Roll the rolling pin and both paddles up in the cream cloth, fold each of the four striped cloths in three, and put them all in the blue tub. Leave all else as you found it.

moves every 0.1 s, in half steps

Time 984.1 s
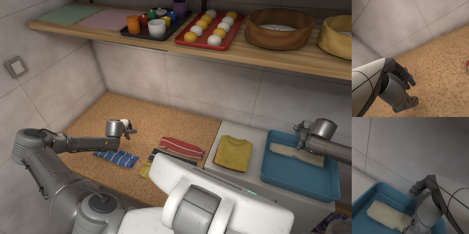C545 R640714423493599508543495590096t510496634i525606635m507608635r489544571e646632313 L422725450499600509504509401028t515471634i526427635m506427635r489456571e373634359

R438484501495484498500t502511500i500490500m500489500e489482525 L501474477492524502500t498511500i500489500m500489500
R425480501493480499500t502511500i500490500m500489500 L500470472492528502500
R413478501491478500500t502511500i500490500m500489500 L501468469492532502500
R410478500493476499500t502511500i500489500m500489500 L502464467490534503500
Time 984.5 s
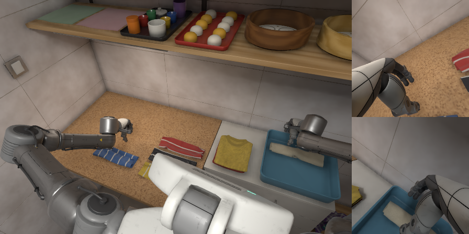C545 R628711424493600504533498594071t512508634i525594635m507596635r489544571e644628317 L422721446499600505487504401048t513481634i526417635m507417635r489456571e371626356

R408480499493476499500t501504500i500494500m500489500e479476532 L500464468490534503500
R408480497493474499500t500503500i500495500m500495500 L500466468490534503500
R407480495493474499500t500503500i500497500m500496500 L502468467490534503500
R409482494493474499500t500503500i500498500m500499500 L499470466490532503500
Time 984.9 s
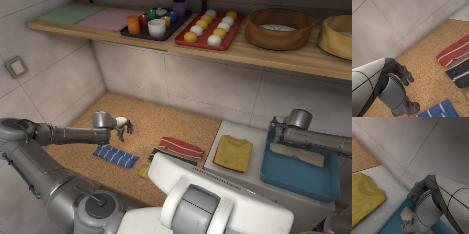C545 R609707424494600498515503599054t513515634i525586635m507585635r489544571e641624323 L422714439497600499463498407050t513482634i526416635m507416635r489456571e370616354

R408482492494474501500t500499500 L501470465492532502500
R410482491494476501500t499500500 L499472466492532502500
R411486489496476500500t500506500i500497500m500497500r500500499e473484534 L499476466492532502500
R411486489497474499500t500501500i500499500m500499500r500499500 L498478469493530504500e516458505
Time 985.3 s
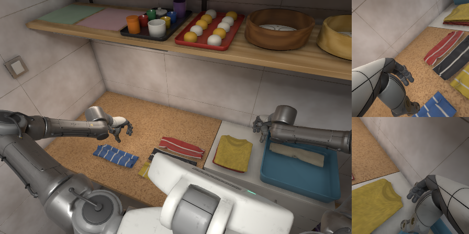C545 R588703422495600492495508600050t513518634i525584635m507584635r489544571e636621329 L421708432494600494441492420050t513482634i526416635m507416635r489456571e370607351

R411490486497474499500t500504500i500498500m500498500r500500499 L497482467495528503500
R411490486497474502500t500498500i500501500m500501500r500500501 L497482467495528503500
R412492483497474502500 L495488466497528502500
R412492483498474501500 L496490468497528502500
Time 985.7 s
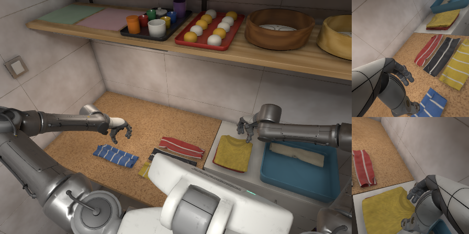C545 R569702419497599489477510597048t513519634i525583635m507583635r489543571e631619335 L420705425492599493426489434050t513482634i526416635m507416635r489456571e370602349

R414496482500474500500e465500536 L493496467498526501500
R413498480501474502500e468500532 L493498467498526501500
R414498478501474502500e464502534 L492498470500526500500
R415498477501474502500e463500532 L491496468499524498500
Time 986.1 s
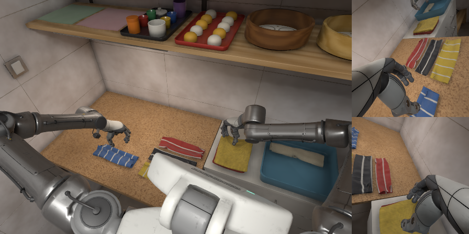C545 R553702416499599489461510592050t513518634i525584635m507583635r489543572e624619341 L419705420490599494416488447050t513482634i526416635m507416635r489456571e368602346

R416498474501472502500 L491496468497524499500
R415500472501472502500 L491498468497524499500
R415498472501474502500 L490498471499524498500
R414498470501474502500 L490498471499522498500
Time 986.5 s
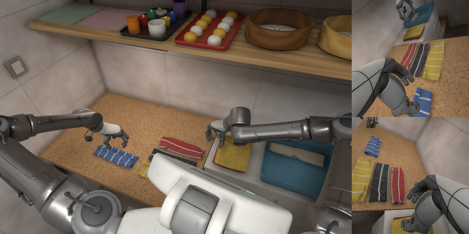C545 R533702411501599490442509581050t513518634i525584635m507583635r489543572e617619348 L416704413490599496407489464050t513482634i526416635m506416635r489456571e365603343

R415498468502472503500 L489498469498522497500
R416500465502472503500e457504529 L491496468498522497500
R416500465504474502500e452504529 L491498468498522497500
R416500465504474502500e448502530 L491498468500522496500
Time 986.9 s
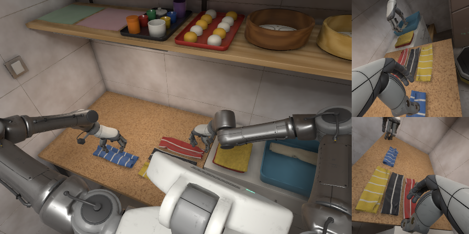C545 R517702405501600491429507570050t513518634i525584635m507583635r489543572e608620354 L414704408492600496403491477050t513482634i526416635m507416635r489456571e364603340

R417502462502472503500 L488500467500520496500
R417498462503472505500 L488496470500520496500
R416500461505472504500 L489498469500520496500
R416502458505472504500 L489498469500518496500
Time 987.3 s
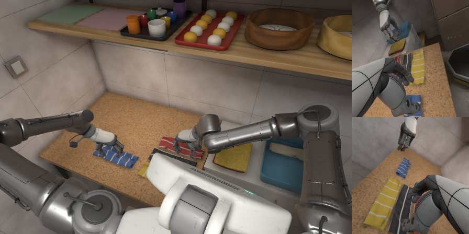C545 R497702398501600494415504552050t513518634i525584635m507583635r489543572e597621359 L411704402495600498400495494050t513482634i526416635m506416635r489456571e362604337

R417502455505472504500 L489500469500518496500
R419502454505472504500 L488498470501518493500
R419504454506472506500 L488498470501518493500
R422504455506472506500e438508517 L488500470501516493500
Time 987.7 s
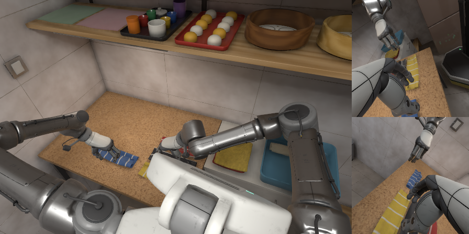C545 R482703390500600497407501537050t513518634i525584635m507583635r489543572e586624363 L409705397499600499400499505050t513482634i526416635m506416635r489456571e361604334

R430504457506474506500e439502514 L491500473502514495500
R440502463505478504500e449504511 L492498477502512495500
R454502468503484505500e458506508 L494498481500508496500
R471502477502490503500e472506504 L498498488501506497500e502496503
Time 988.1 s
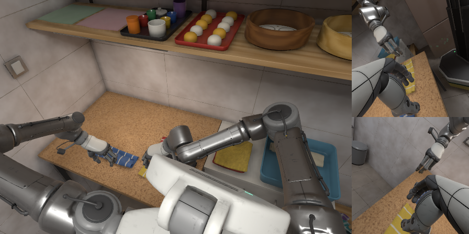C545 R467704382497600500402497520050t513518634i525584635m507583635r489543572e575625365 L407705392503600500401503515050t513482634i526416635m506416635r489456571e360604332

Re485504502
R499502494
hold
hold
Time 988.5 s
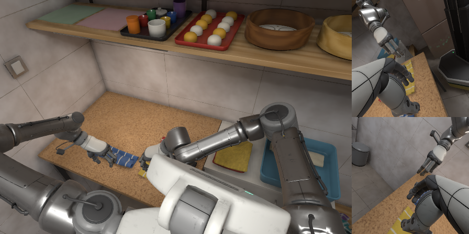C545 R464704381496600501402496517050t513518634i525584635m507583635r489543572e574625366 L407705391504600500402504517050t513482634i526416635m506416635r489456571e360604332

hold
hold
R503500498
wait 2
R502498496
hold
B500500499
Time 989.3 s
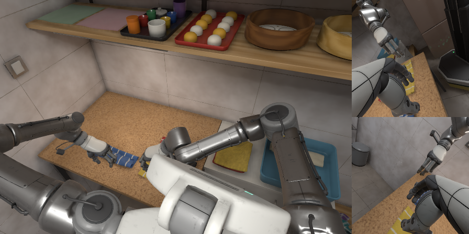C545 R465705381496600501402496517050t513518634i525584635m507583635r489543572e574626366 L407705391504600500402504517050t513482634i526416635m506416635r489456571e360604332

B501500490
B502500473
L503498498 B503501455
L506498499498500501500 B504501443
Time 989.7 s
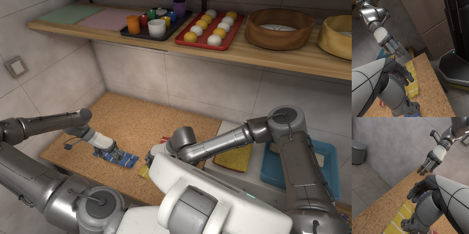C545 R473705383496600501403496524050t513518634i525584635m507583635r489543572e581625361 L415705397504600500403504524050t513482634i526416635m506416635r489456571e365604342

B505501437
B505501440
B504501450
B502500467
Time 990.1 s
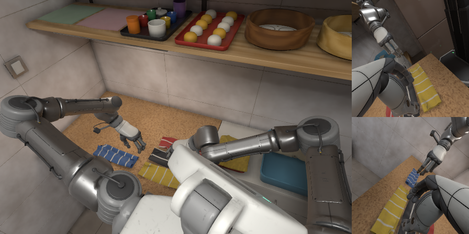C545 R494705388496600502408495539050t513518634i525584635m507583635r489543572e597626347 L440705412503600498408504540050t513482634i526416635m506416635r489456571e381604365

B501500485
hold
hold
hold
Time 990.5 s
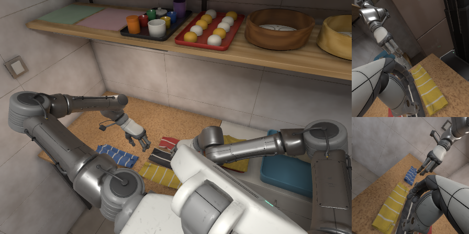C545 R497704388496600502409496542050t513518634i525584635m507583635r489543572e599626345 L443705413504600498409504542050t513482634i526416635m506416635r489456571e383604368

hold
hold
hold
hold
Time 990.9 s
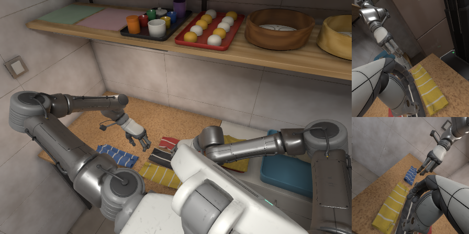C545 R497705388496600502409496542050t513518634i525584635m507583635r489543572e599626345 L444705413503600498409504542050t513482634i526416635m506416635r489456571e384604368

hold
R501504497 L501502497
R501516497e497516502 L501516497e504520507
R502532496e497534502 L502532496e504536507
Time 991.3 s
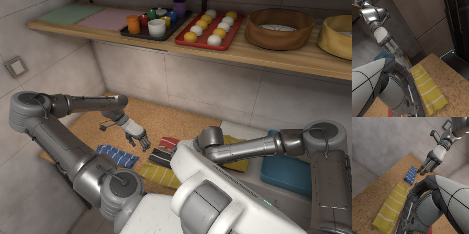C545 R497706388496600502409496542050t513518634i525584635m507583635r489543572e599627345 L444707413504600498409504542050t513482634i526416635m506416635r489456571e384605369

R501548497e497548502 L501546497e505546509
R501546497e497546502 L502546499e506544510
R501538497e497538502 L501538497e504540507
R502532496e497534502 L501530497e504536502
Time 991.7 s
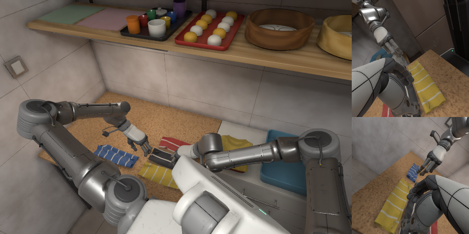C545 R497716388496600502409496542050t513518634i525584635m507583635r489543572e599636345 L444716413504600498409504542050t513482634i526416635m506416635r489456571e384614369

R502538495e497538502 L500536496e504542502
R500542496e497544502 L501540497e503548505
R501536497e497536502 L501536497e502544503
R501520497e497520502 L501518497e500532500
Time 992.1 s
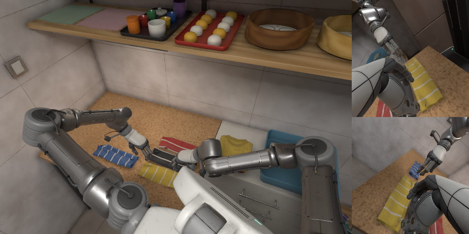C545 R497724388496600502409496542050t513518634i525584635m507583635r489543572e599645345 L444724413504600498409504542050t513482634i526416635m506416635r489456571e384623369

L501504497
hold
hold
hold
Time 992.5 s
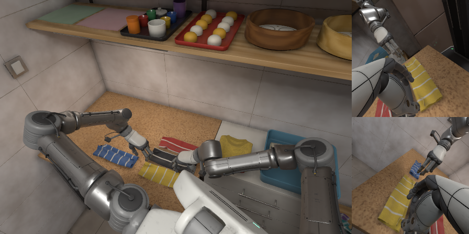C545 R497724388496600502409496542050t513518634i525584635m507583635r489543572e599645345 L444725413504600498409504542050t513482634i526416635m506416635r489456571e383624368

L501500497
R499506498 L502506495
R499516494 L502514492
R498530492 L501526490
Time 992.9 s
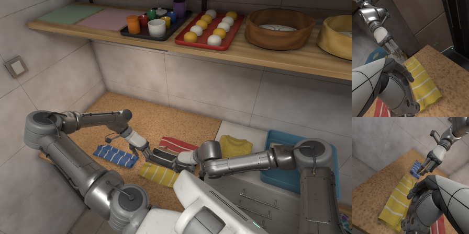C545 R497726388496600502409496542050t513518634i525584635m507583635r489543572e599647345 L444727413504600498409504542050t513482634i526416635m506416635r489456571e384625369

R500538491 L502536487
R501542493 L503542489499500498500
R499544494501500502500 L501542490
R499544494 L501540493
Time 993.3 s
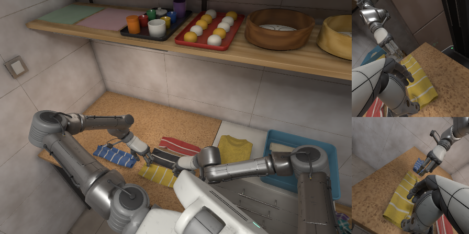C545 R497734387496600502409496542050t513518634i525584635m507583635r489543572e599656345 L444734411504600497409505542050t513482634i526416635m506416635r489456571e386628372

R499544494 L501540493
R500544496 L502542495
R501542497 L501542497e518518524
R502532499 L501534497e517516522
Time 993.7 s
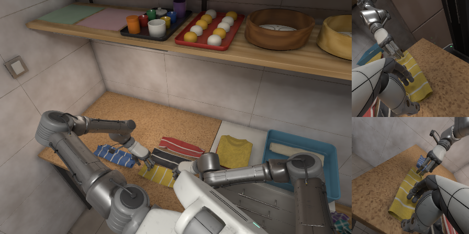C545 R496744387495600502409495542050t513518634i525584635m507583635r489543572e598664344 L444744410504600497409505542050t513482634i526416635m506416635r489456571e388631376

R501522497 L501520497e514510517
R501510497 L501510497e508508509
hold
hold
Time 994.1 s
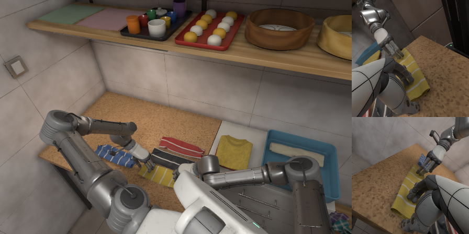C545 R496748387495600502409495542050t513518634i525584635m507583635r489543572e598667344 L444748410504600497409505542050t513482634i526416635m506416635r489456571e390633378

L501496497
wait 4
L502498499
hold
hold
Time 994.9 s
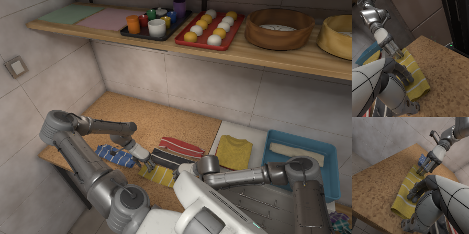C545 R496747387495600502409495542050t513518634i525584635m507583635r489543572e598667344 L444748411504600497409505542050t513482634i526416635m506416635r489456571e390633378

hold
R500500496
R500502496 L501502497
R501502497 L501504497
R501502497 L501506497
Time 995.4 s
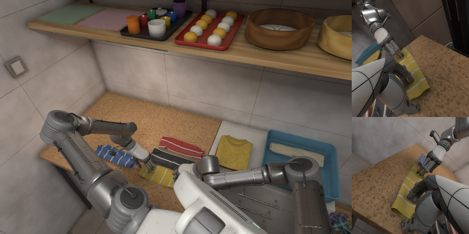C545 R496748387495600502409495542050t513518634i525584635m507583635r489543572e598668343 L444748410504600498409505542050t513482634i526416635m506416635r489456571e390633378

R501504497 L501506497
R501506497
hold
hold
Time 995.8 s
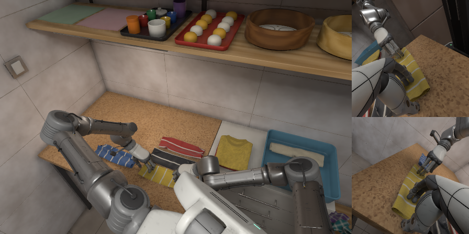C545 R496748386496600502409495542050t513518634i525584635m507583635r489543572e597668344 L444748410504600498409504542050t513482634i526416635m506416635r489456571e390633379

hold
R502506499500500500500 L501504497500500500500
R500506500499500498500 L501504497501500502500
R499506498498500497500 L501504497501500502500
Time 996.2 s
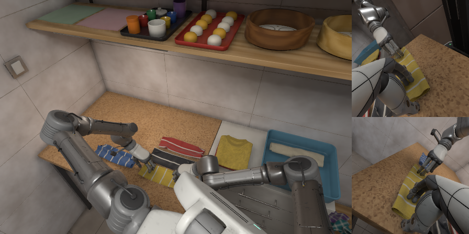C545 R496748386497600501409497542050t513518634i525584635m506583635r489543572e597667344 L444748410502600499409503542050t513482634i526416635m506416635r489456571e390633379

R501504497 L501504497
hold
R502504499 Lt500500499
Rm501501501 Lm501501500
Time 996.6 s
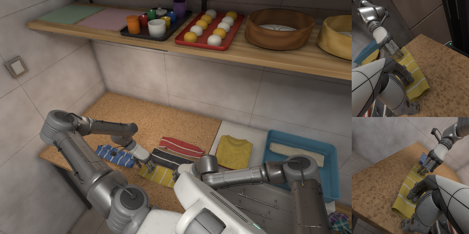C545 R496748386497600501409497542050t513518634i525583635m506583635r489543572e596666344 L444748410502600499409503542050t513482634i526417635m507416635r489456571e390633379

hold
L501504497
R501506497i501500501 Lm500500501
Lt500499501
Rt501504500i500497500m500497500 L501504497t500497501i500503501m500503501
R499506498t501507500i500494499m500494500 L502504496t501493500i500506500m500506500
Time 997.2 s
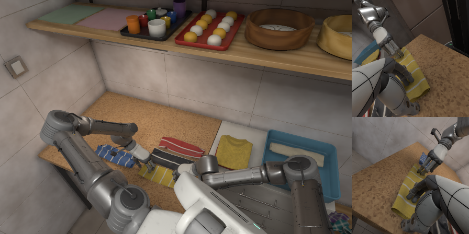C545 R496748387497600501409497542049t513517634i526583636m507583635r489543572e596667344 L444748410503600499409503542049t513483634i526417635m507417635r489456571e390633379

R497506499500500500500t502510500m500490500 L504504495t502490500i500509500m500509500
R496506500t502512500i500495500m500494500 L504506495t502488500i500506500m500505500
R494506501501500502500i500496500m500495500 L502504496499500498500t501496500i500506500m500505500
R494506501t501506500i500496500m500495500 L502506496t501497500i500506500m500500499
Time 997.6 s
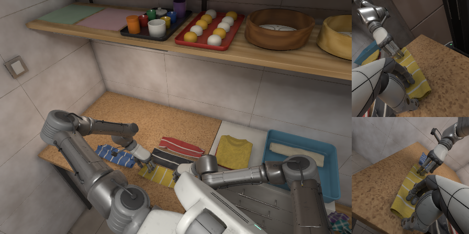C545 R495748387497600501409497542041t514520635i526578635m507577635r489543572e595667345 L446748410503600498409503542037t514475634i526422636m507422636r489456571e390633379

R494506501t501508499i500495500 L504506495t500499500i500502500m500501500
R494506501502500503500i500495500 L504506495t501492499i499504499m500503499r500500499
R494504501 L506506494499500498500t501485497i499507498m500507499r500500497
R496504500 L506506494t502480495i499509497m500508497
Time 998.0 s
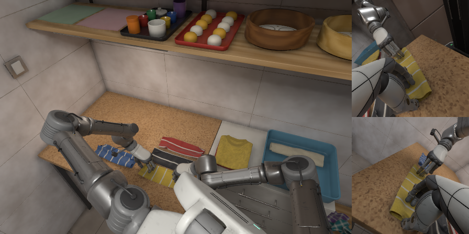C545 R494748387497600502409496542035t514521635i526573636m507572635r489543572e595667345 L446748409503600498409504541031t515474634i525427635m507426635r489456570e390633379

R496504500 L507504496t502482496i499508498m500507498r500500497
Lt500489497i500506499r500500497
L501502497t499495499m499503500r500500497
Lt499499500i500504500r500500497
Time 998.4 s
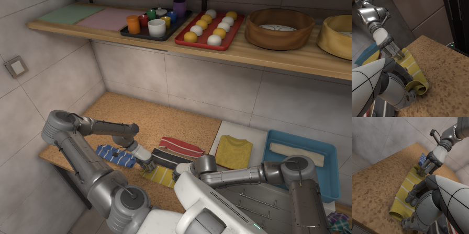C545 R494748388496600502409496542035t514521635i526572635m507572635r489543572e594667345 L447749409504600498409505541007t518457630i525433634m507433633r489456566e390634379

Lt498502501i500502500m500500501r500499497
Lt498504502r500499497
Rt501505499i500499500m500499500 Lt498505502i500501500
Rt501510498i499496499m500497499r500500498 Lt498505502i500500501m500499501r500499499
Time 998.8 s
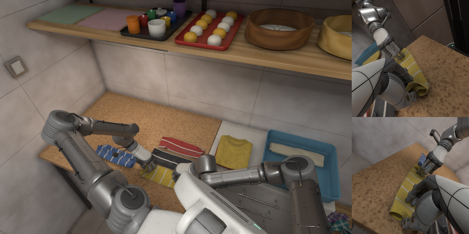C545 R494748388496600502409496542035t514521635i526572635m507571635r489543572e594667345 L447749409505600498409505541011t517460632i525433634m507433633r489455562e390634379

Rt501516497i499494498m499494498r500500497 Lt499504501r500500501
R499504498t501517497i499493498m499494498r500500497 Lt499503501r500500503
R501502497501500502500t501512498r500500497 Lm500499501r500501504
Rt500506499i499494499m500497499r500500497 Lt499502501r500501504
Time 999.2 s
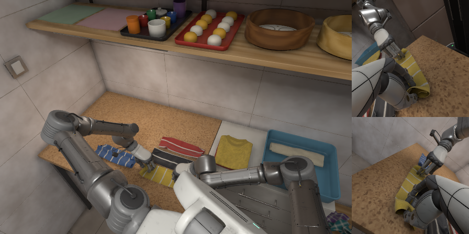C545 R493749388496600502409495542015t516536632i525569634m506566633r489543569e595668345 L447749409505600497409505541014t516463633i525433635m507433634r489455564e390634379

Rt499501500m500498500r500500497
Rt499497501i500495500m500499501r500500497 Lr500500502
Rt499496501i500496500r500501497 Lr500500502
Rt499496501
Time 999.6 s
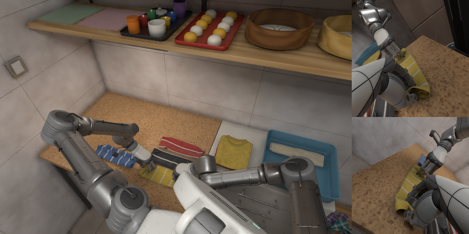C545 R493748388495600502409495542013t517537632i525568635m506564634r489544565e595669344 L447748409505600498409505541014t516463634i525433635m507433635r489456568e390633379

Rt499497501r500502499
Rt499497501r500501501 Lr500500501
Rm500501501r500500503
Rt499498501i500497500r500499503
Rt500501500i500496499m501500500r500499503 Lt499500500i500502500m500501500
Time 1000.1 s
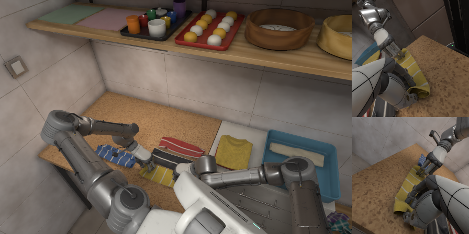C545 R493748388495600502409494542017t516533634i526568636m506564635r489544566e595669344 L447748409504600498409505541014t516463634i525433635m507433635r489456570e390633379

R501504497t500506499i499493499m500497499 Lt500495498i500504499m500503499r500500499
Rt501513496i499490497m500493497r500500498 L501502497t501489496i499507498m500506498r500500497
Rt501514496i499489497m500493498 Lt501486496i499509498m500507498
Rt500511497i499489497m500494499r500500497 Lt500490497i499508498r500500497
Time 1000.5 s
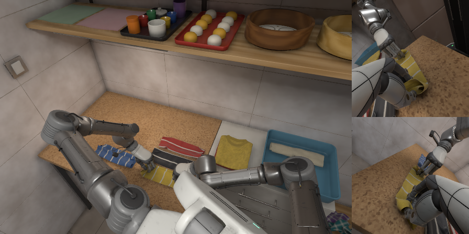C545 R493748388495600502409494542004t518543631i526565635m507560633r489544565e595669344 L447749409505600497409505541004t518456632i525435635m507437634r489456567e390634379

R503502498t500506498m500495499r500501497 L499504498t500492498r500500497
Rt500507498i498490497 L501504497t500492497i499508497m500505498
R502504496t500508498i498489497m499494498r500501497 Lt500491497r500499497
Rt500508498r500501498 L501502497t500491497r500499497
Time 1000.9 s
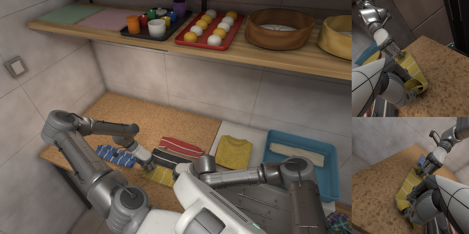C545 R493748388495600502409494542002t518543632i526563635m507560634r489545562e594669345 L448749409505600497409505541003t518456632i525437635m507437634r489456564e390634379

R502504499t500508497m499493497 Lt500491497i499507498
Rt500509497i498489497m500493497 L501504497t500491497r500499498
Rt500510497 Lt500491497
Rt500510497 L501502497t500491497i499507498m499505498r500499499
R503504498t500511496m499492497 Lt500490497
Rt500511496i498489496 L501504497t500490497i499507498
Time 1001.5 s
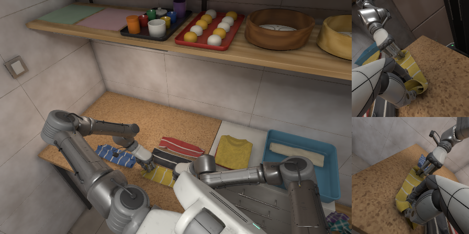C545 R492748388495600502409494542002t517542633i525561636m507559634r489546561e594668345 L448749409504600498409505541003t518456632i525437635m507438634r489454561e390634379

Rt501511496 Lt500490496
Rt501511496 Lt500490496i499508498m500506498
Rt501512496 Lt500490496
Rt501512496 Lt500490496
R505502497t501512496 Lt500489496
R505500497t501512496 L499502498t501489496
R503498498t501512496 L499498498t501489496
R503492498t501512496 L499492498t501489496
R502486496t501512495 L501488497t501489496
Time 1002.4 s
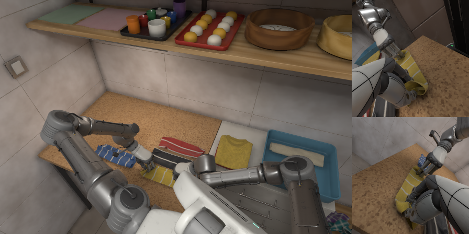C545 R493748388495600502409495542001t517542633i525561636m506559635r489546561e594668345 L448748409504600497409505541001t518456632i525439635m507439634r489454561e390633379

R502482496t501512495m500492496 L501484497t501489496
R502482496t501512495 L498482497t500489496i499507497m499505498
R502484496t501512496 L498482497t500489496
R502484496t501512496 L499484498t500489496
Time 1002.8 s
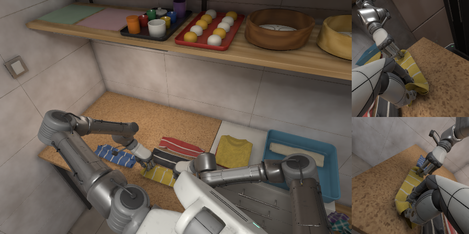C545 R493744388495600502409495542001t517542633i525561636m507558635r489546561e595665345 L448745409504600498409505541001t518456632i525439635m506439634r489454561e389632377

R501484497t501512496 L500484500t500489496m500506498
R501486497t501512496 L500484500t500489496
R502488496t501512496 L499486498t500489496
R502490496t501512495 L501490497t501489496
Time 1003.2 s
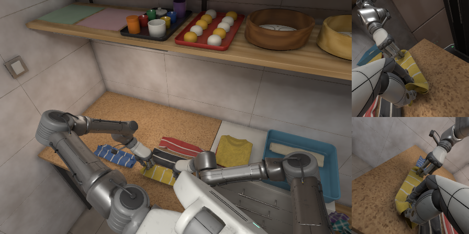C545 R493742388495600502409495542001t517542633i525561636m507558635r489546561e595663345 L447742409504600498409505541001t518456632i525439635m506439634r489454561e388630376

Rt501512495 L501494497t501489496
Rt501512495 Lt501489496
Rt501512496 Lt501489496
Rt501512496 Lt501489496
Rt501512496 Lt501489496
Rt501512496 Lt501489496
R502496496t501512496 L501494497t501489496
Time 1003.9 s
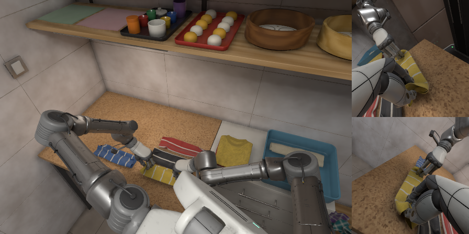C545 R493741388495600502409495542001t517542633i525561636m507558635r489546561e595663345 L448742409504600498409505541001t518456632i525439635m507439635r489454561e388630375

R502484499t501512496 L502482499502500499500t501489496
R503470501502500496500t501512495 L504468500504500500500t501489496
R505454502503500494500t501512495 L508452502t501489496
R508444502503500494500t501512495 L513442502505500502500t501489496
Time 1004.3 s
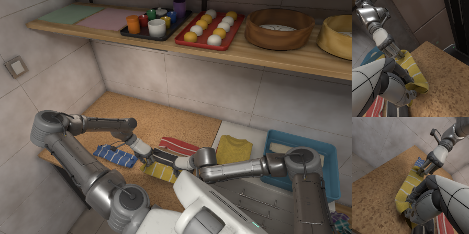C545 R493736389497600503409496542001t517542633i525561636m507558635r489546561e596658346 L448736409504600499409504542001t518456633i525439635m507439634r489454561e386628373

R510440506503500494500t501512496 L517438502507500501500t501489496
R513444506503500494500t501512496 L521442504507500501500t501489496
R514456508503500494500t501513496e495442503 L522456506506502499500t501489496i499508498
R518472511503500494500t501513496 L525472507506502499500t501489496
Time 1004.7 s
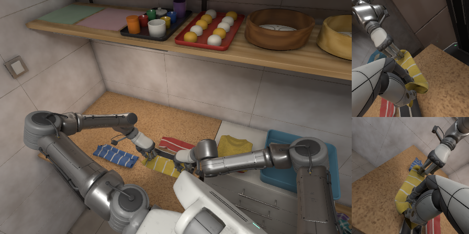C545 R496725391502600506409500542001t517542633i525560636m507558635r489546561e596646346 L453724411505600505409502542001t518456633i525439635m506439634r489454561e384624368

R519484510503500494500t501513496 L529484507506500499500t501488496
R524490510504500495500t501513496 L532488507505500497500t501488495m500506497
R528490509504500495500t501513495i499490496m499492496 L534488508505500497500t501487495
R531490510504500495500t501513495 L536488507508500498500t501487495i498508497m500507497
